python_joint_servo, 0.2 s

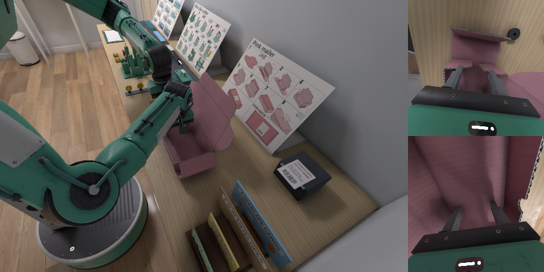R joints 35 28 -62 91 50 -80 -45, 517 -102 16, -2 17 -99, -99 -12 0, 63. L joints 52 17 -83 93 50 -87 -9, 506 1 71, 7 1 -100, 99 10 7, 58. Torso joints 825. Base. Camera 421 -621 569, 26 63 -74, 94 -32 5
right.servo_j([0.609, 0.486, -1.080, 1.597, 0.876, -1.399, -0.787])
right.gripper.move(0.063)
left.servo_j([0.911, 0.301, -1.449, 1.627, 0.866, -1.514, -0.163])
left.gripper.move(0.058)
torso.move(0.825)
base.move(0.000, 0.000, 0.000)

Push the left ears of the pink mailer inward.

right.servo_j([0.596, 0.482, -1.089, 1.571, 0.872, -1.373, -0.810])
left.servo_j([0.896, 0.296, -1.442, 1.591, 0.910, -1.506, -0.193])
left.gripper.move(0.054)
torso.move(0.823)
